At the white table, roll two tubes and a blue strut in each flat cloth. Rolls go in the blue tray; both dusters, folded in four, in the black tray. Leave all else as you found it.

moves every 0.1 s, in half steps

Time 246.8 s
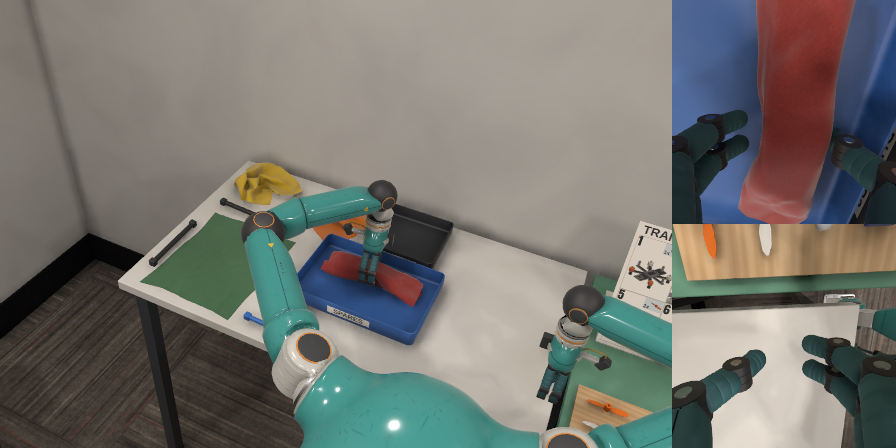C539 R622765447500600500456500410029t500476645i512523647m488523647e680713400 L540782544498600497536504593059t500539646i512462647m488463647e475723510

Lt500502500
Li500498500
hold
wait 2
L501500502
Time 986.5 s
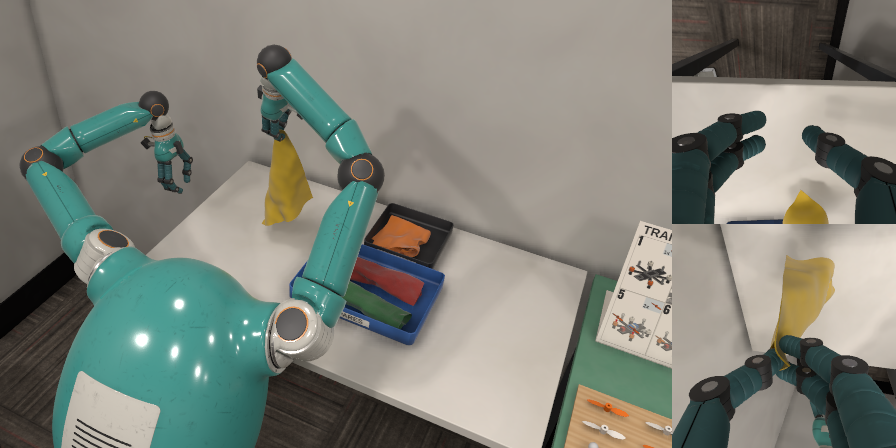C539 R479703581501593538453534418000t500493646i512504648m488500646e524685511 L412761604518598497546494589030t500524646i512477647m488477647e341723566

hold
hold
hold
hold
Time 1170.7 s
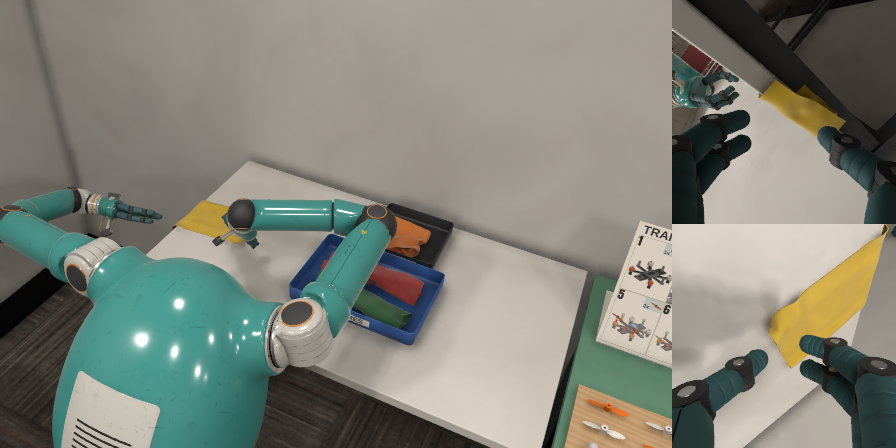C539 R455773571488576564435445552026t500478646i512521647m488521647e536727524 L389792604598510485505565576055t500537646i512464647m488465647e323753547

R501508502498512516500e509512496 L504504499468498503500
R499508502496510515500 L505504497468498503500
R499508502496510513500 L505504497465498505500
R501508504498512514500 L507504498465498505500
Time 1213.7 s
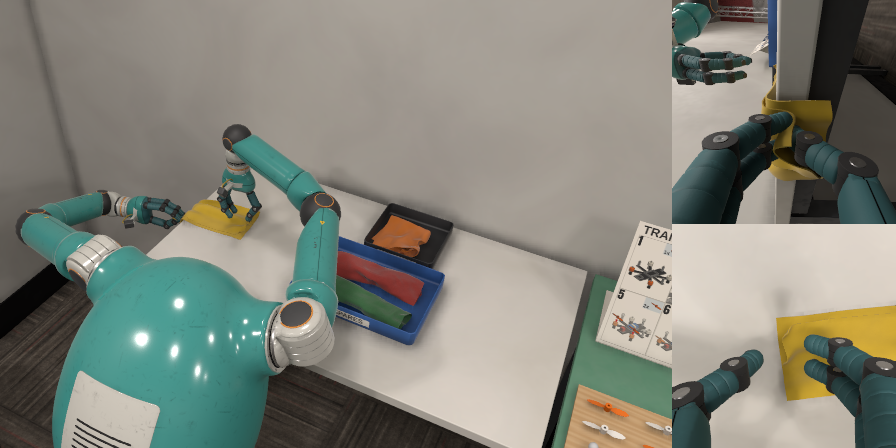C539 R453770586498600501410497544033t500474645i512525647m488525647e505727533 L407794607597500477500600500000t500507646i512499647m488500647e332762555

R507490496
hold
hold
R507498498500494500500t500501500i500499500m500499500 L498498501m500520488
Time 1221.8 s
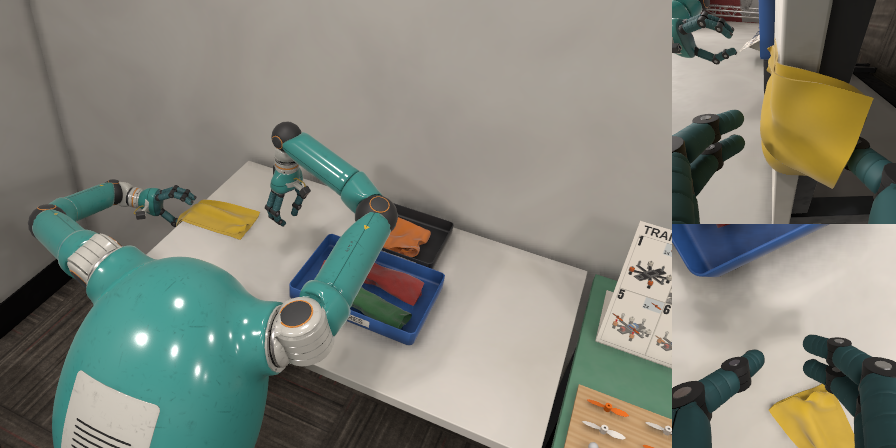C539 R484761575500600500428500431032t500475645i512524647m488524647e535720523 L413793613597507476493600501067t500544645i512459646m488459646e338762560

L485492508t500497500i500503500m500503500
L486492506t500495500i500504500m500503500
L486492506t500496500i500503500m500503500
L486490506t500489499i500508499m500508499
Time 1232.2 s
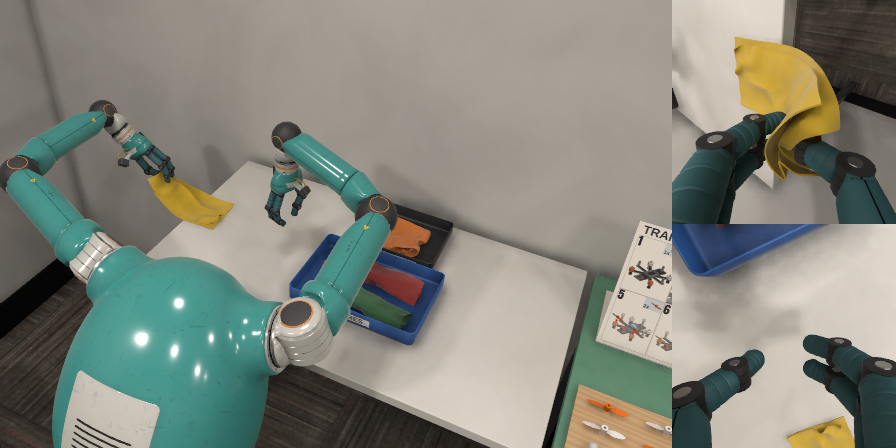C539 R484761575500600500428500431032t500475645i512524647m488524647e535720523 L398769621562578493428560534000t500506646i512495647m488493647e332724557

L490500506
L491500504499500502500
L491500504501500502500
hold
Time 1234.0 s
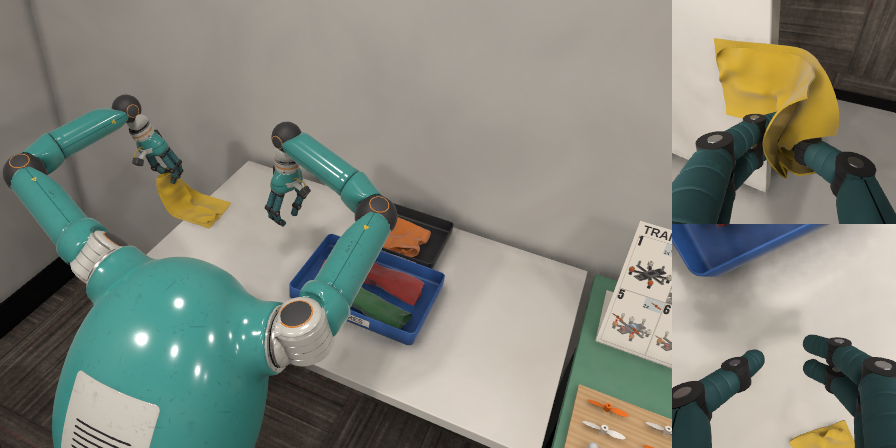C539 R484761575500600500428500431032t500475645i512524647m488524647e535720523 L404767618537593505414532540000t500506646i512495647m488493647e334724559

L517500490509500521500
L519500491509500521500
L519500491509500519500
L519500491509500519500
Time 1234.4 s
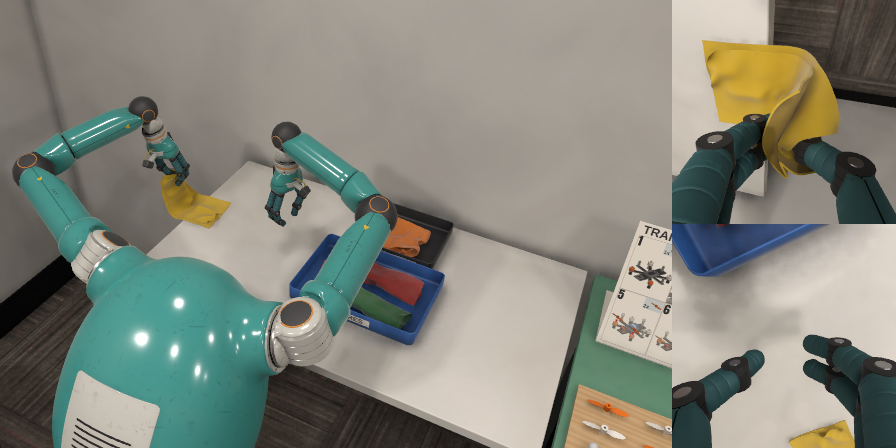C539 R484761575500600500428500431032t500475645i512524647m488524647e535720523 L408767617522597512411516542000t500506646i512495647m488494647e338726563

L517500492511500520500
L519502493509500519500
L519504491509500519500
L517506490507500519500
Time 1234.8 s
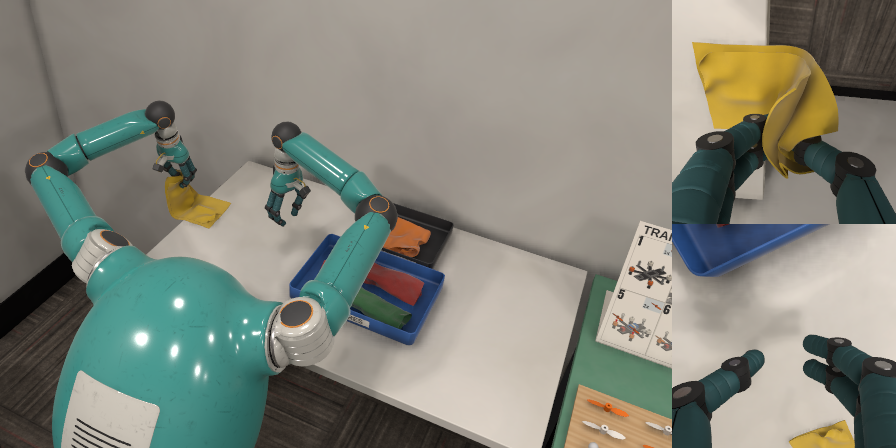C539 R484761575500600500428500431032t500475645i512524647m488524647e535720523 L411767615508598519410499543000t500506646i512495647m488494647e343728568

L515508492508500517500
L514510494508500515500
L514510494506500514500
L514508494505500512500
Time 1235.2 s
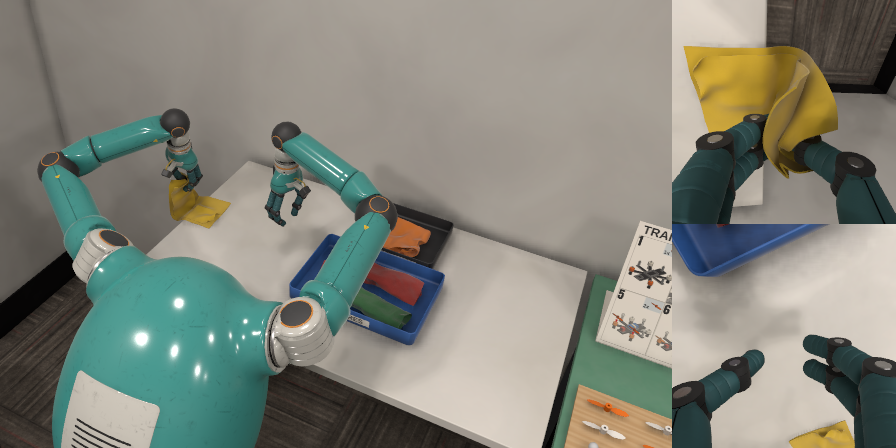C539 R484761575500600500428500431032t500475645i512524647m488524647e535720523 L414769614498597524410488542000t500506646i512495647m488494647e348730572

L512506495506500510500
hold
L502500499501500502500
hold
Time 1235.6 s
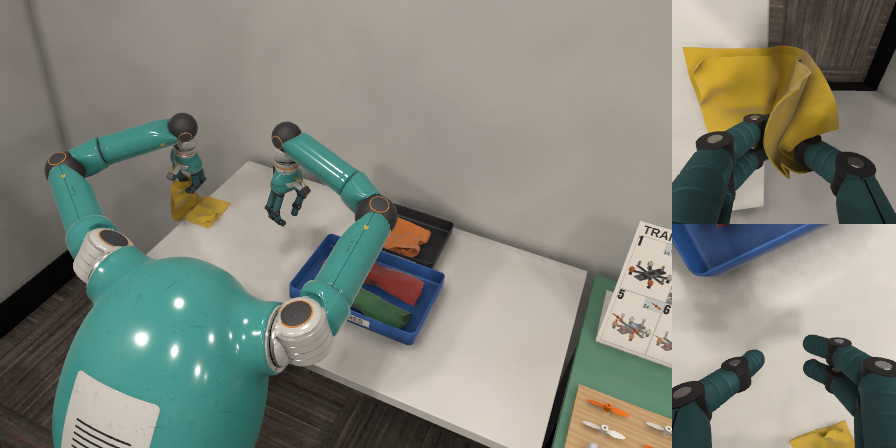C539 R484761575500600500428500431032t500475645i512524647m488524647e535720523 L416770613493596527411481542000t500506646i512495647m488494647e351731573

hold
hold
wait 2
L502504499501500502500
L505506497502500507500
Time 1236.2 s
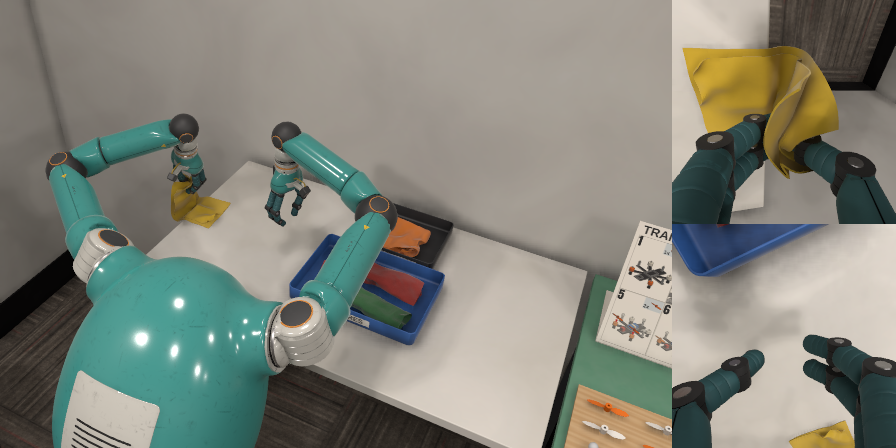C539 R484761575500600500428500431032t500475645i512524647m488524647e535720523 L416770613491596528411480542000t500506646i512495647m488494647e351732574

L510508494504500509500e518496509
L512510495505500512500e518492509
L512510495505500512500e521496512
Re499500502 L512512493505500512500e523502513
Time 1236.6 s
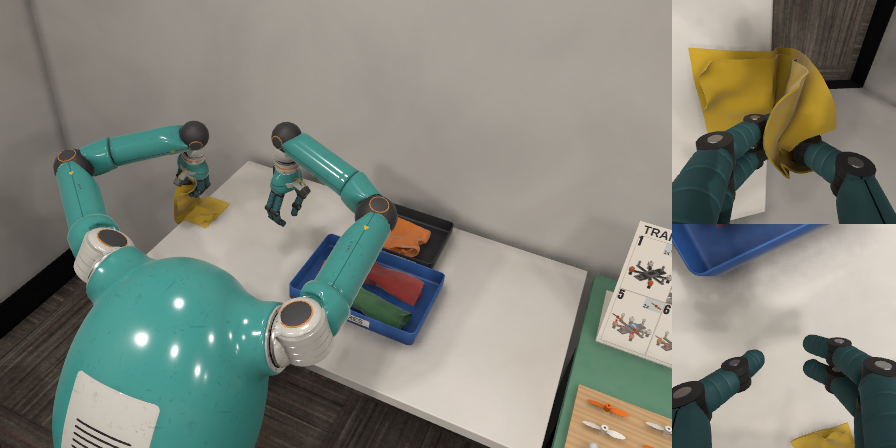C539 R484762575500600499428500431032t500475645i512524647m488524647e535720523 L418773611483594531414471541000t500506646i512495647m488494647e355731576

L514512494506498514500e525502513
L516510494509500513500e530496513
L515518492506500514500e532500513
L514514494506500514500e530500513
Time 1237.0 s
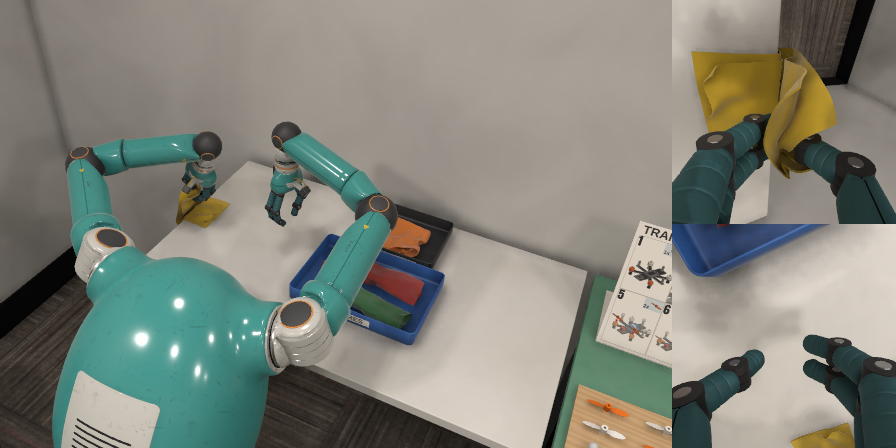C539 R484761575500600500428500431032t500475645i512524647m488524647e535719523 L421775610474590536417460539000t500506646i512495647m488494647e362731579

L512516493506500514500e534496512
L512514495506500514500e530500511
L514514496506500514500e530500511
L512518495506500514500e533498509
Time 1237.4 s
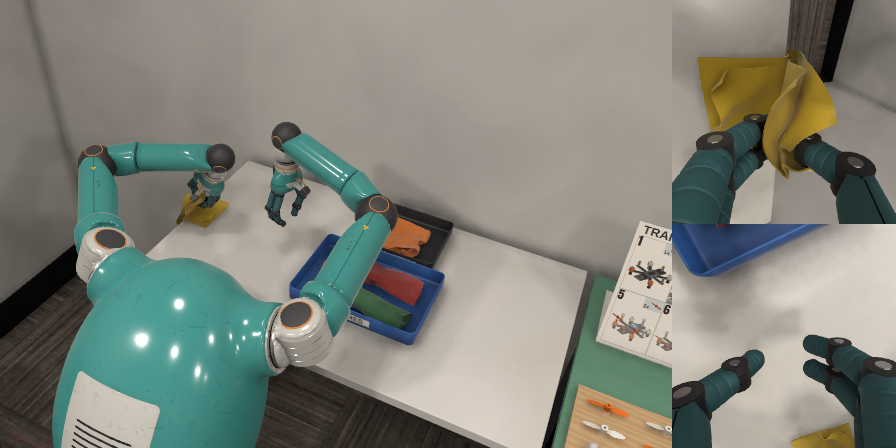C539 R484761575500600500428500431032t500475645i512524647m488524647e535719523 L423778609465585539421451537000t500506646i512495647m488494647e368731581

L512512495505500512500e527498508
L510512494506500510500e523498507
L507514496504500509500e521500506
L507508498504500507500e520492504
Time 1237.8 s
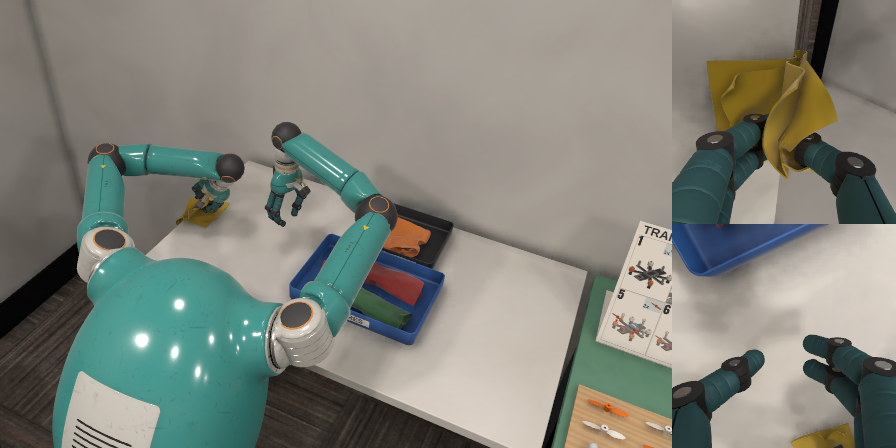C539 R484762575500600500428500431032t500475645i512524647m488524647e535720523 L425781608459580543426443535000t500506646i512495647m488494647e374730582

hold
L502502499
hold
hold
hold
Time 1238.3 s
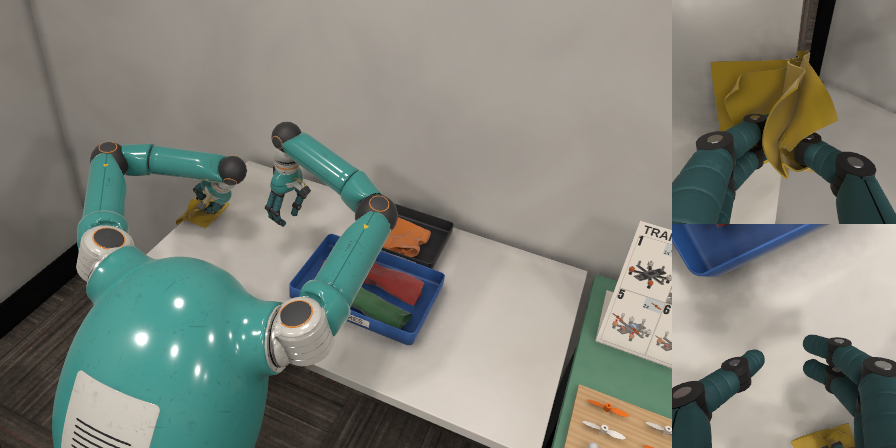C539 R484761575500600500428500431032t500475645i512524647m488524647e535719523 L426781608457579544427442534000t500506646i512495647m488494647e376730583

R513494491500504500500 L500500500
R526488480500510500500 Le500492500
R537484473500514500500 Le504486499
R540482470500516500500e538478469 Le505484497
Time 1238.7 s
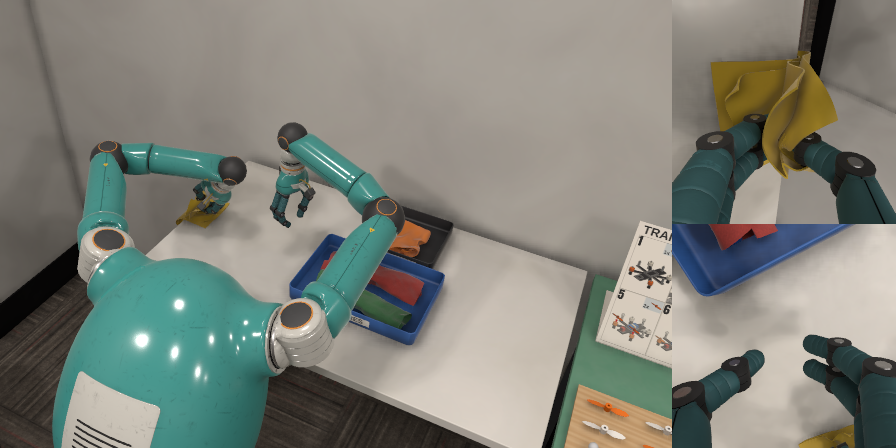C539 R489760571500600500423500436032t500475645i512524647m488524647e540719520 L426782608457579544427441534000t500506646i512495647m488494647e376728583

R542478468500518500500e540462462 L502500501
R546482463498518499500 Le502488501
R550480462500520500500
R553480459500522500500 L500500500e502486501
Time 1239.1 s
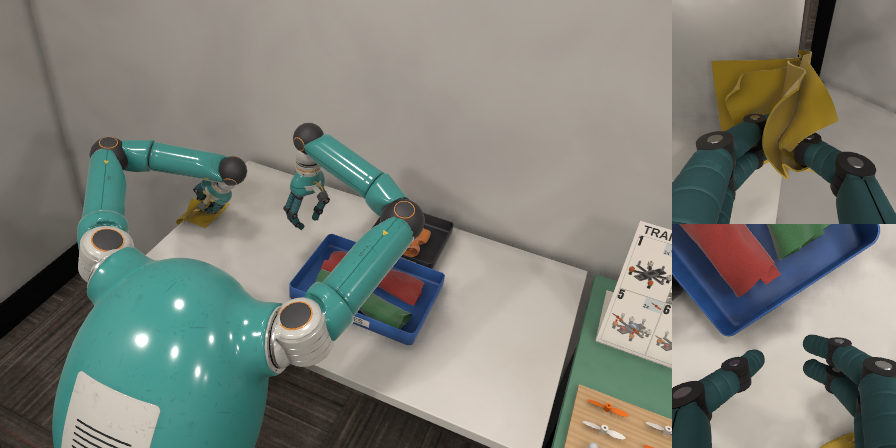C539 R499755563500600500415500447032t500475645i512524647m488524647e549714511 L426782608457579544426442534000t500506646i512495647m488494647e376726582

R554482455500524500500 L501502498e501484496
R555482451500524500500 Le507484498
R558484450498526499500
R561484447498528499500 L500500500e502490499
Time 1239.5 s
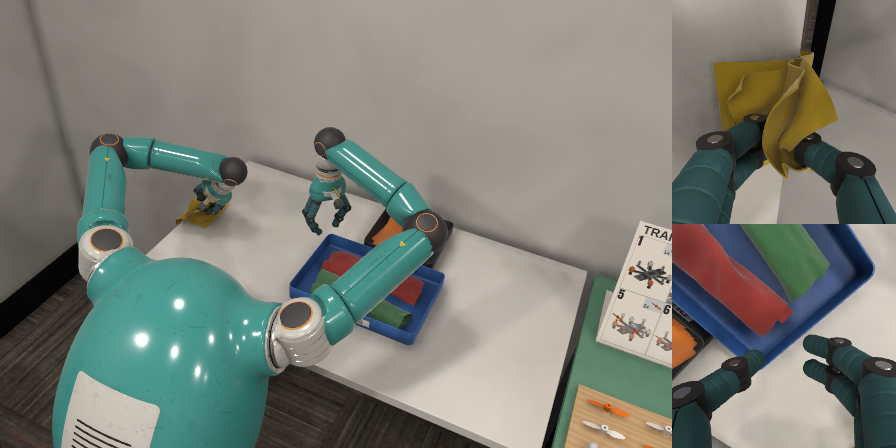C539 R511751553500600500407500463032t500475645i512524647m488524647e559712499 L426782608457579544427441534000t500506646i512495647m488494647e377723582

R561482445500528500500 L500500500
R562484443500528500500 L502502501
R562488443498528499500
R564488443498528499500 L500502500
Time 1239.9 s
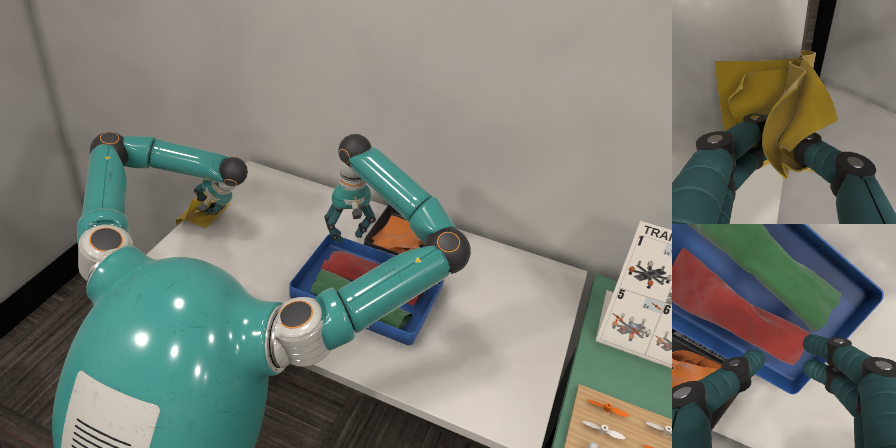C539 R524748541500600501401500484032t500475645i512524647m488524647e568711484 L426782608457579544426442534000t500506646i512495647m488494647e377722582

R565488441498530499500e527492418
R565490441500528500500
R564492443500524500500 L502500499
R565492446498522499500
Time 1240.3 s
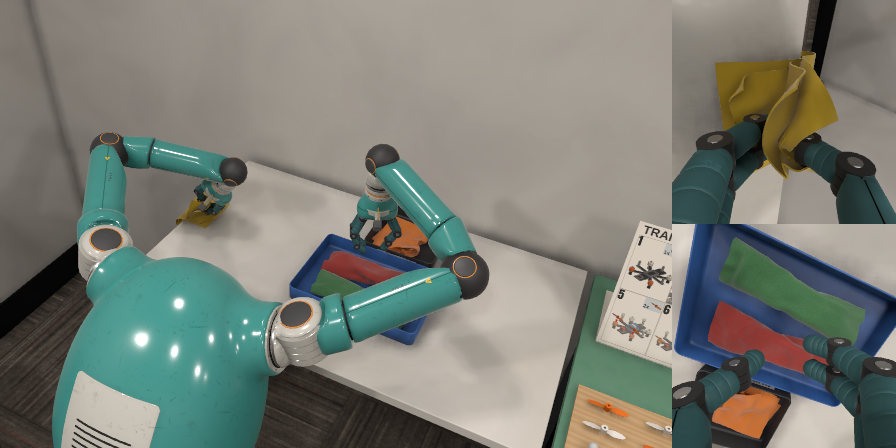C539 R538746528500600501400500504032t500475645i512524647m488524647e573710466 L426782608457579544426442534000t500506646i512495647m488494647e377722582

R565494446498522499500 L502502501
R563494447498520499500
R560494449500520500500 L500502500
R560496450500518500500
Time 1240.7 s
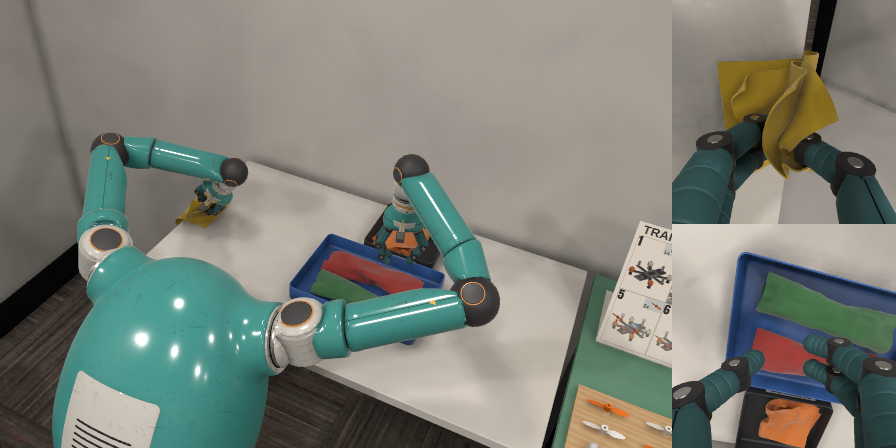C539 R550745518500600500402500518032t500475645i512524647m488524647e574711450 L426783608457579544426442534000t500506646i512495647m488494647e377722582

R557496452500518500500 L500502500502500501500
R555496453498518499500
R552496457498516499500
R551498460500516500500 L502500501
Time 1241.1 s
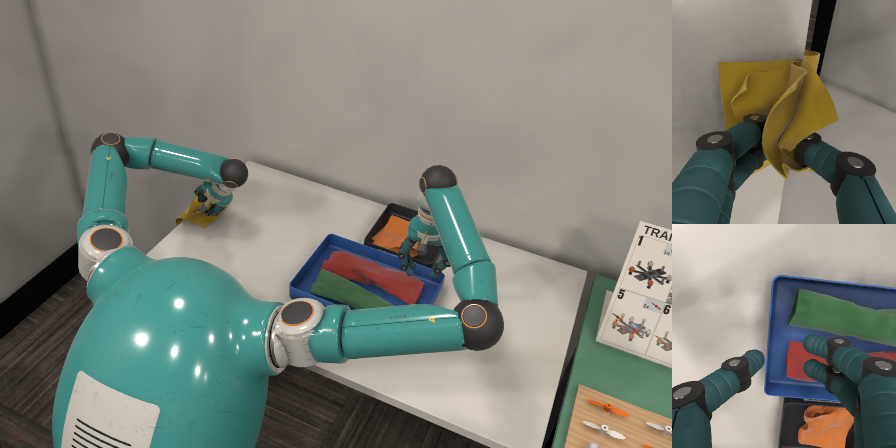C539 R562744508500600500405500531032t500475645i512524647m488524647e573712438 L426783608457579544427441534000t500506646i512495647m488494647e377722582

R546498463501514498500
R543500466499512498500
R538500469498512499500 L500502500
R532500474500510500500
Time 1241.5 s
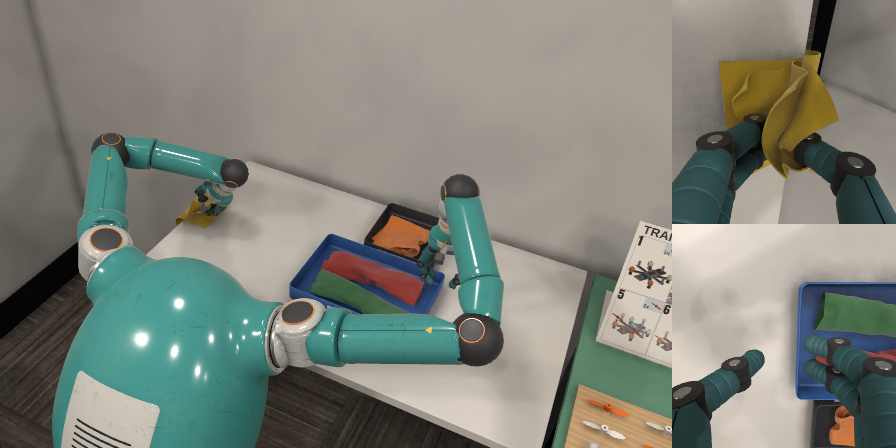C539 R572744499500600500409500541032t500475645i512524647m488524647e571712430 L427783608457579544427441534000t500506646i512495647m488494647e378723582

R519500485500506500500
hold
L500500500
hold
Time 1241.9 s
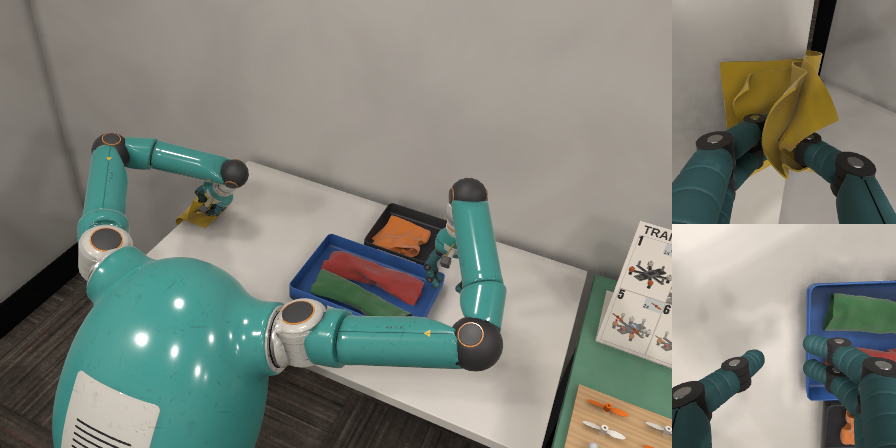C539 R575744497500600500410500544032t500475645i512524647m488524647e571712428 L427783608457579544427441534000t500506646i512495647m488494647e378723582

Lt500472483m500522489
L498498499t500480488i500515492m500515492
L496498501t500495495i500502497m500503497
L495498503t500506499i500493499m500494500
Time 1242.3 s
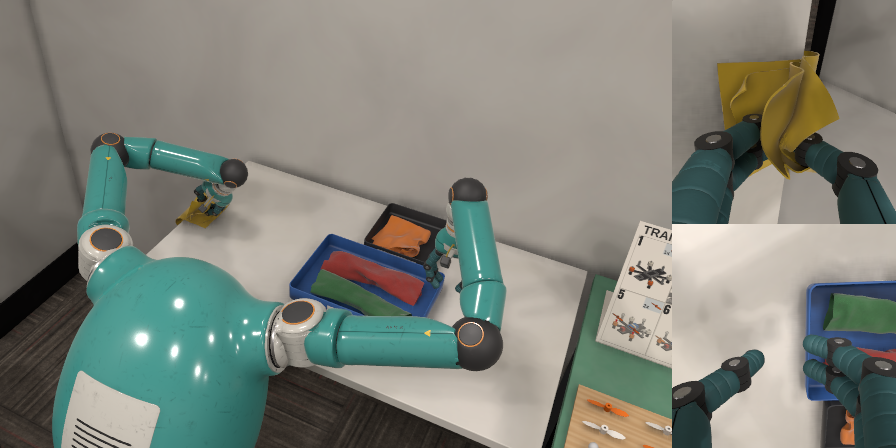C539 R575744497500600500410500544032t500475645i512524647m488524647e571712428 L426783608457579544427441534000t500507645i512494646m488493646e377723582

L495498503t500508499i500492499m500493500
L495496503t500508501i500491501m500493501
L496496501i500495501
L498496501t500505500i500495500m500495500
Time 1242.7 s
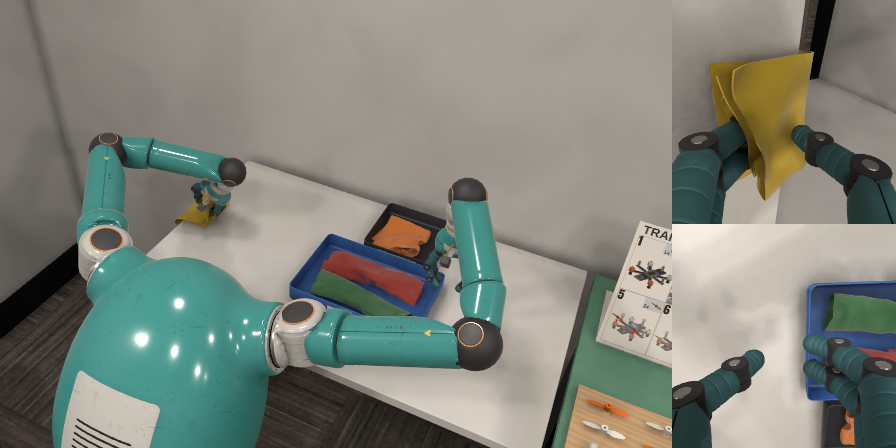C539 R575744498500600500410500544032t500475645i512524647m488524647e571712428 L425782608457579544427441534012t500515646i512486647m488486647e376722582

L500496500
L500496500
L500496500i500499500m500499500
hold
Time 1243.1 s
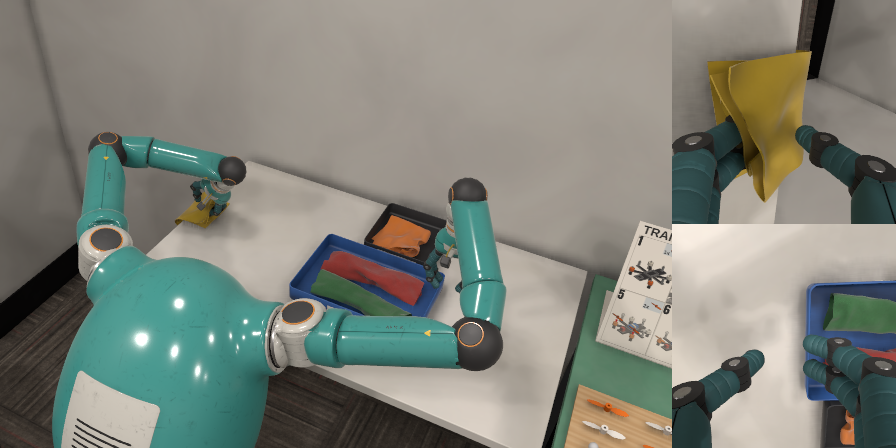C539 R575744498500600500410500544032t500475645i512524647m488524647e571712428 L425781608457579544427441534018t500518645i512483646m488483647e376722582

hold
hold
L505500497498500499500t500501500i500499500m500499500e504490499
L507500496e511484499
L512500495e515486500
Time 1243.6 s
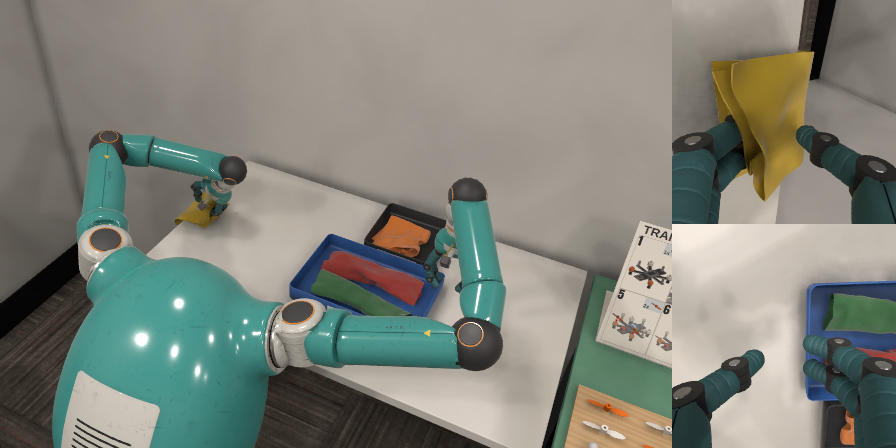C539 R575744498500600500410500544032t500475645i512524647m488524647e571712428 L426781608457579544427441534019t500519645i512483646m488483647e377720582

L512500495e512494501
L514500494e514498502
R500500500 L515500492e512494501
L515498492e514498502
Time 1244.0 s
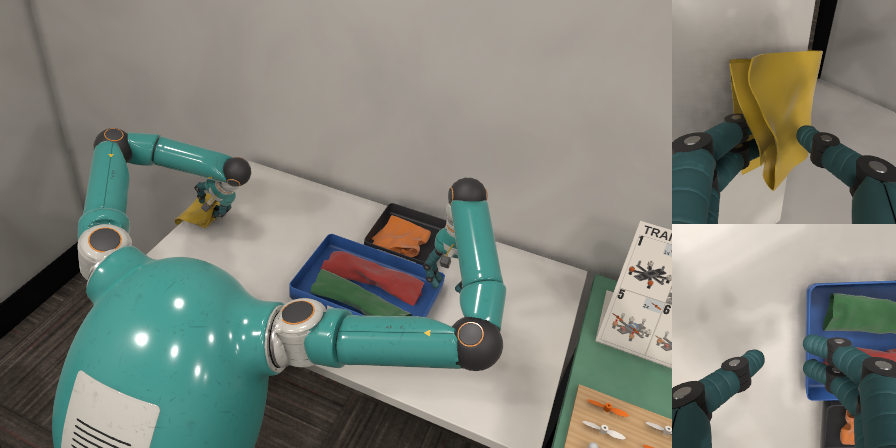C539 R575744498500600500410500544032t500475645i512524647m488524647e571712428 L429781607457579544427442534020t500519645i512482646m488482647e380719582

L514496494499500498500
L514498494497500495500
L514498494
L512498493499500498500
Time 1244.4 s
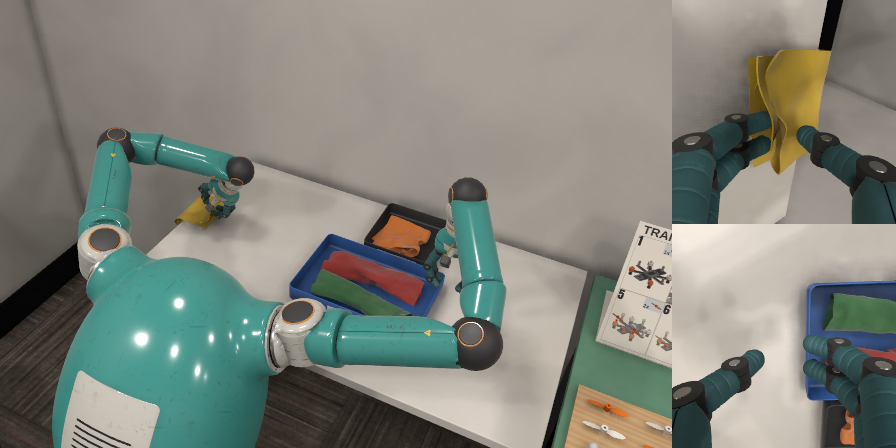C539 R575744498500600500410500544032t500475645i512524647m488524647e571711428 L432781605459581543425444535020t500519645i512482646m488482647e382719582

L512496495499500498500
L510496494499500496500
L509498496
hold
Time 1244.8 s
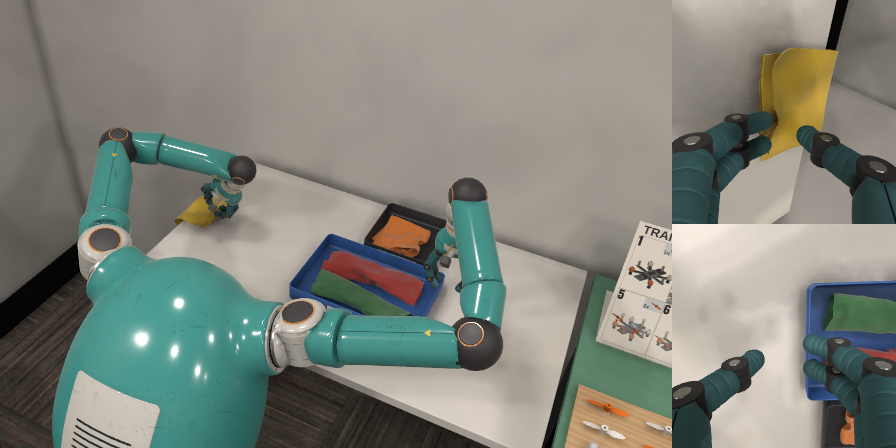C539 R575744498500600500410500544032t500475645i512524647m488524647e571711428 L434780604461582542424445535020t500519645i512482646m488482647e383719582

L502500501498500499500
hold
hold
L498488499497500495500t500504500i500496500m500496500
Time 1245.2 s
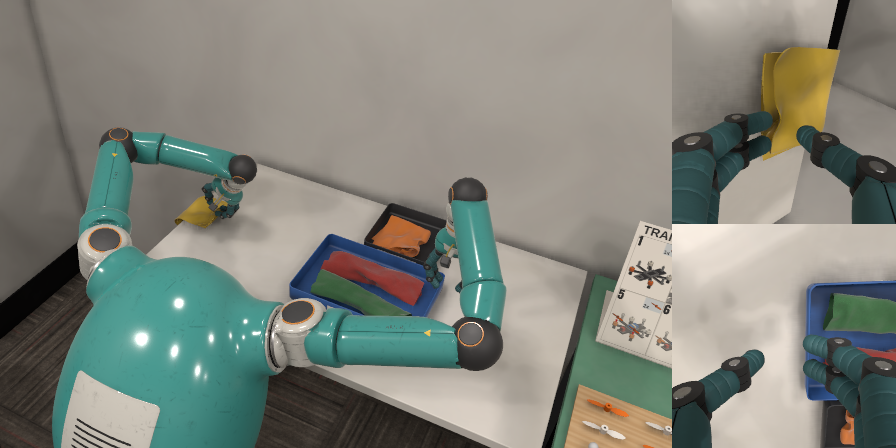C539 R575744498500600500410500544032t500475645i512524647m488524647e571711428 L434780604461582541424446536020t500519645i512482646m488482647e383719582

L498478499496502491500
L496472499496502486500
L496470501494500486500
L495470503492500483500
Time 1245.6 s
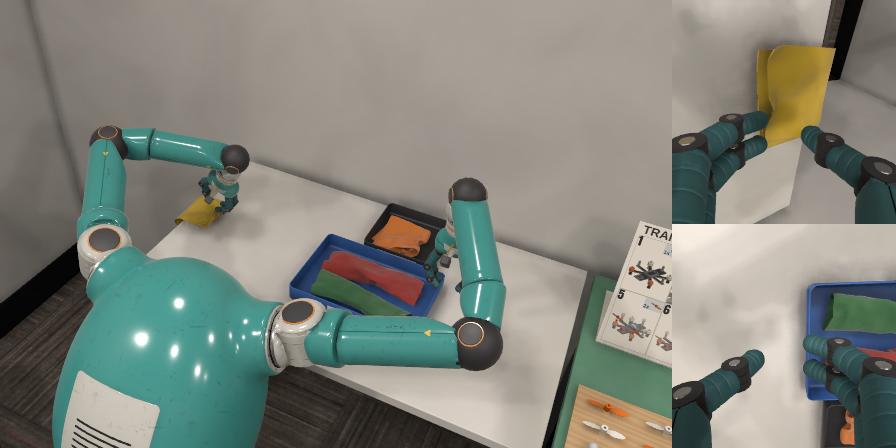C539 R575744498500600500410500544032t500475645i512524647m488524647e571711428 L434775604469587539420454538027t500523645i512479646m488478647e377716581

L495474503492500483500t500504500i500495500m500495500
L491478504491500481500t500506500i500493500m500494500
L488482505491500481500
L483482508490500478500m500497500
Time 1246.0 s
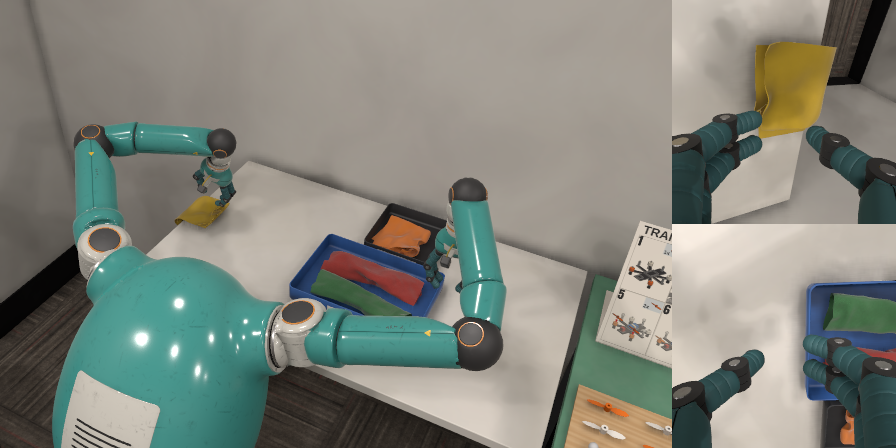C539 R575744498500600500410500544032t500475645i512524647m488524647e571711428 L432770605481593533414468540037t500528645i512473646m488473647e369715578

L481482509488500476500i500499500
L476484512488500476500
L471486515488500476500
L468488516488500476500
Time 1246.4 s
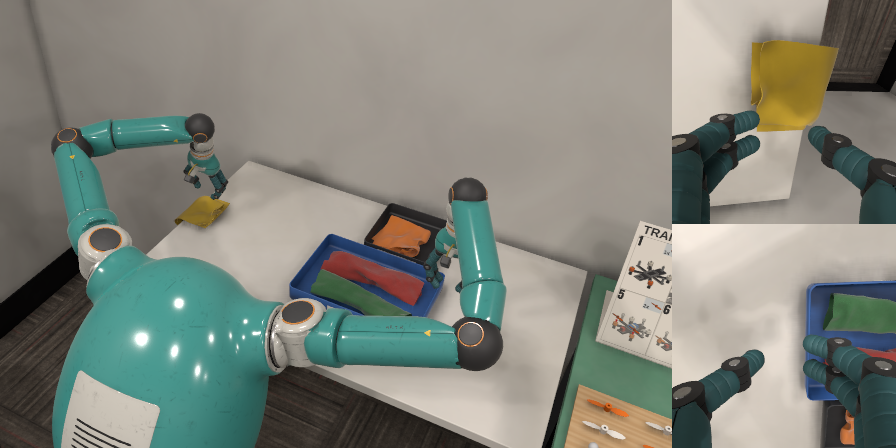C539 R575744497500600500410500544032t500475645i512524647m488524647e571711428 L429767606496597525411485542040t500529645i512472646m488472647e357715574

L466490517489500474500
L466492517487500473500
L466494517487500473500t500504500i500496500m500496500
L468496516487502473500t500506500i500494500m500494500
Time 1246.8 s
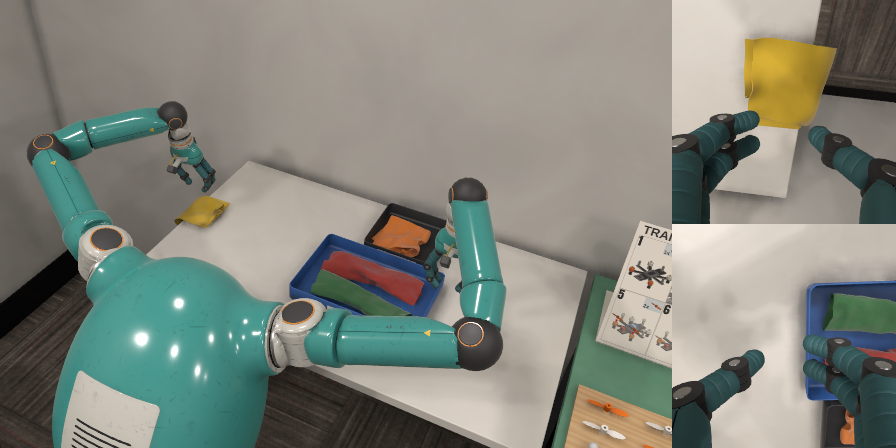C539 R575744497500600500410500544032t500475645i512524647m488524647e571711428 L421765610517597515410509542041t500530645i512471646m488472647e345716567

L471500515487502471500
L471504515487500471500
L469504514487500471500
L469506514485500471500
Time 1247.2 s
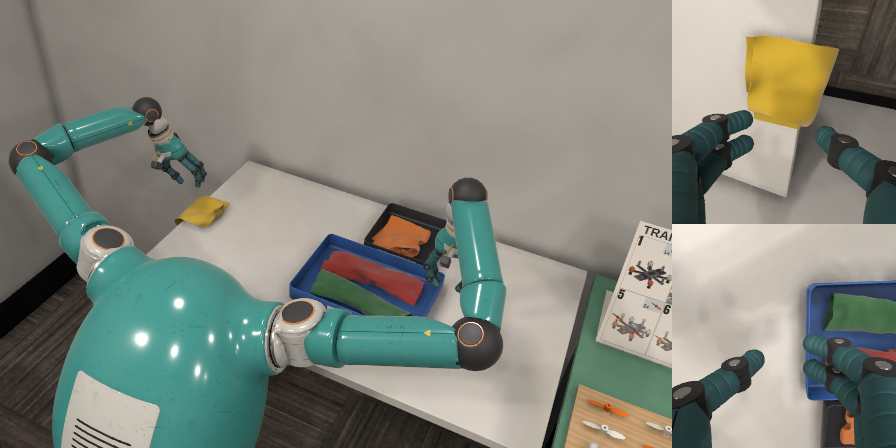C539 R575744498500600500410500544032t500475645i512524647m488524647e571711428 L415765613537593505414532541051t500535645i512466646m488467647e338716561

L469508514485500471500
L471510515487500471500
L473510515487500471500
L473512513485500471500
